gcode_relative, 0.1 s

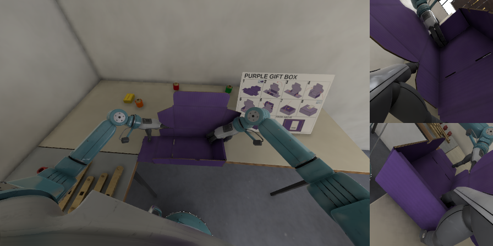R 515 -48 802, 15 -1 -99, -25 97 -5, 42, tips 16 34 123, 21 89 126, 4 94 125. L 462 254 804, 13 -18 -97, -57 79 -22, 96, tips 23 15 121, 27 -143 97, 4 -154 102. Base. Head 17 50. Camera 149 22 1335, 61 19 -77, 30 -96 0

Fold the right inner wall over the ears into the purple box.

T1 G91 G1 X-0.3 Y1.0 Z-0.1 A-0.6 B-0.3 C0.0 S41.2
